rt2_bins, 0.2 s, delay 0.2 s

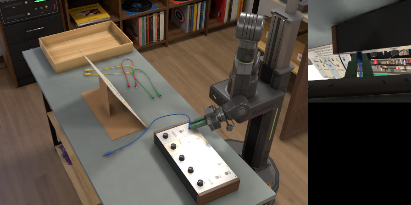R 462 139 949, 80 -42 -44, 47 88 0, 10. Base. Camera 1241 1156 2118, -39 -67 -63, -87 50 0

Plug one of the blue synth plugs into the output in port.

0 128 128 132 128 128 128 254 128 128 128
